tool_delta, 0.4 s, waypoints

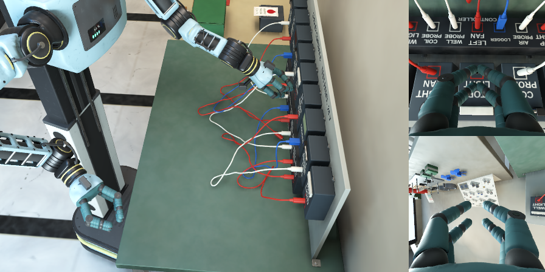R -228 886 479, 68 37 -63, 68 0 73, 18, tips 19 -17 131, 19 17 131, -19 17 131, -19 -17 131. L 256 893 950, 80 60 -7, 8 0 100, 0, tips 19 7 131, 19 -6 131, -19 -7 132, -19 6 132. Base. Camera 1112, 0 76 65, 100 0 0

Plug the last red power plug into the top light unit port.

R500500500500500500501i500500500m500499500r500500500 L517502484502501501504t500505500i500494500m500495499r500505499
